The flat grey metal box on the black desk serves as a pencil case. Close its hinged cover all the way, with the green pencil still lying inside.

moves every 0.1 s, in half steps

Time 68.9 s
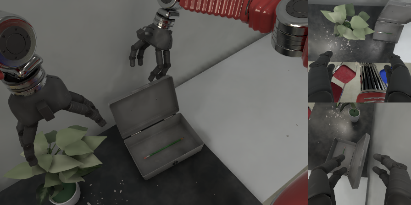C550 R479642402456585473434490574069t518457647i518542647m482542647r482458647e568584364 L446606320500600500583500556126t518574647i518426647m482426647r482574647e414561245

R463546518488536505500
R470540513489530504500
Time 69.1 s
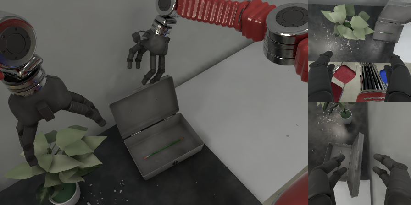C550 R475648404451583474445493583069t518457647i518543647m482543647r482458647e564588363 L446606320500600500583500556126t518574647i518426647m482426647r482574647e414561245

R478532510492524503500
R488518505495514503500
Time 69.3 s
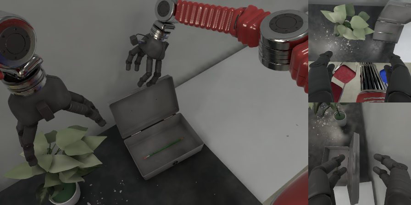C550 R473651405448582476451495587069t518457647i518543647m482543647r482458647e562592362 L446606320500600500583500556126t518574647i518426647m482426647r482574647e414561245

R497504500499506502500
hold
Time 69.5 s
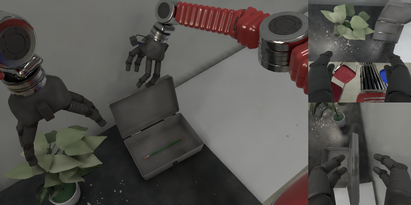C550 R472651405448582476453495588069t518457647i518543647m482543647r482457647e562592362 L446606320500600500583500556126t518574647i518426647m482426647r482574647e414561245

R501496498
hold
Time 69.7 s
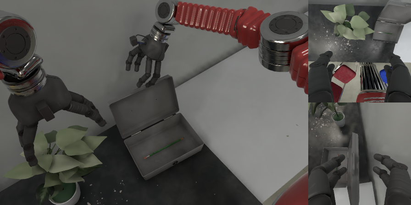C550 R472651405448582476453495588069t518457647i518543647m482543647r482457647e562592362 L446606320500600500583500556126t518574647i518426647m482426647r482574647e414561245

R504510495t500504500i500496500m500496500r500504500
R506526490t500507500i500493500m500493500r500507500e516506503
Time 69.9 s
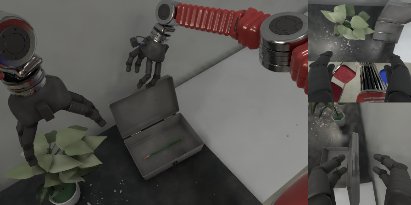C550 R473653404448582476452495588066t518459647i518541647m482541647r482459647e563593362 L446606320500600500583500556126t518574647i518426647m482426647r482574647e414561245

R509538487t500510500i500490500m500490500r500510500e519512503
R509540489t500511500i500489500m500489500r500512500e517516502
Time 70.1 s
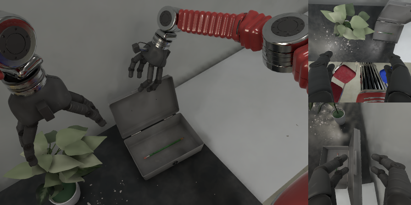C550 R474658403448582477453495588054t518465647i518535647m482535647r482465647e564594363 L446606320500600500583500556126t518574647i518426647m482426647r482574647e414561245

R508536485t500505499i500493499m500493499r500507499e517518502
R510534479t500517496i500476494m500476494r500523494e523516504
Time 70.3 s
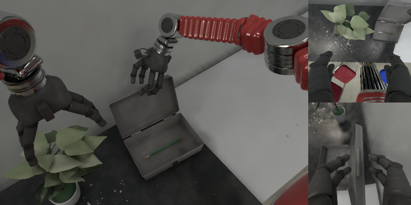C550 R474662402448582476452495588044t518470647i518530646m482530646r482470646e566596363 L446606320500600500583500556126t518574647i518426647m482426647r482574647e414561245

R515514473500502503500t500502500i500499500m500499500r500501500e540496511
R522496463t500505499i500494499m500494499r500506499e556482515
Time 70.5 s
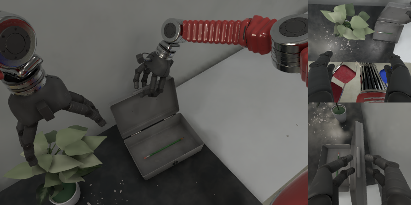C550 R475664400447582477453495588026t518477645i518520644m482522645r482480644e570596364 L446606320500600500583500556126t518574647i518426647m482426647r482574647e414561245

R527480454503500503500t500494502i500508503m500507503r500492503
R528478447505498504500m500504501
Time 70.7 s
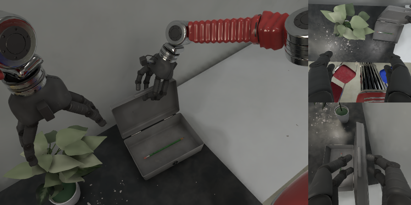C550 R479662394446581478453492588035t518474646i518525646m482528647r482475646e577593366 L446606320500600500583500556126t518574647i518426647m482426647r482574647e414561245

R532484443505498504500t500497501m500504501
R532494443505500504500i500502500r500498500
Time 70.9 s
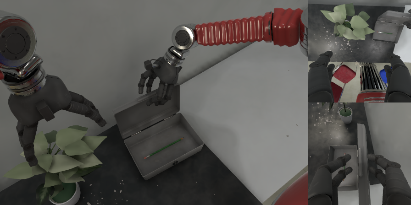C550 R482661388445581480453490588039t518472647i518527647m482531647r482473647e585590367 L446606320500600500583500556126t518574647i518426647m482426647r482574647e414561245

R532506443510500506500
R532512443516500509500m500498500e557478499
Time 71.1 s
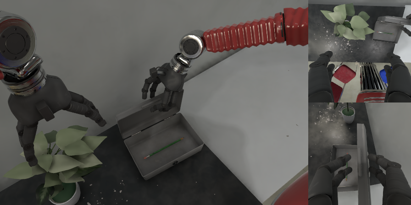C550 R485662382442580484454484587040t518472647i518528647m482531647r482472647e592589367 L446606320500600500583500556126t518574647i518426647m482426647r482574647e414561245

R532518443521500513500e554472496
R530520444527498515500m500497500
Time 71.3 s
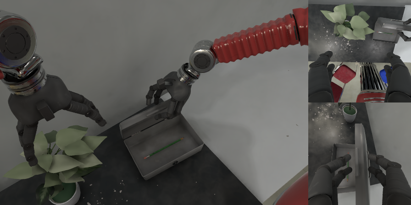C550 R489664376438578491455474586040t518472647i518528647m482530647r482472646e598585367 L446606320500600500583500556126t518574647i518426647m482426647r482574647e414561245

R524520452524498515500
R515514465516498512500e498458496
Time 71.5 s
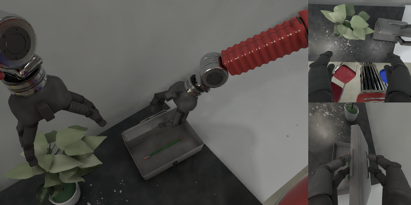C550 R491667371434575497456465583040t518472647i518528647m482528647r482471647e601582366 L446606320500600500583500556126t518574647i518426647m482426647r482574647e414561245

R511510478510500506500e494470498
R511510481512500505500
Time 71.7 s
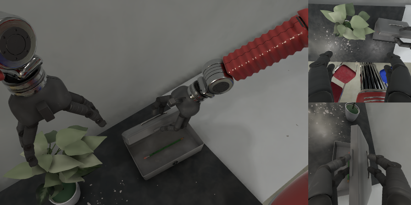C550 R492668370433574500457461581040t518472647i518528647m482528647r482471647e600578366 L446606320500600500583500556126t518574647i518426647m482426647r482574647e414562245

R510508479510498506500
R511510478510498506500
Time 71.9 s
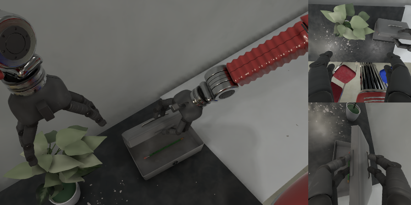C550 R493669367431572502457457579040t518472647i518528647m482528647r482471647e602581366 L446606320500600500583500556126t518574647i518426647m482426647r482574647e414561245

R511516475513500509500
R515526473519500511500r500502500
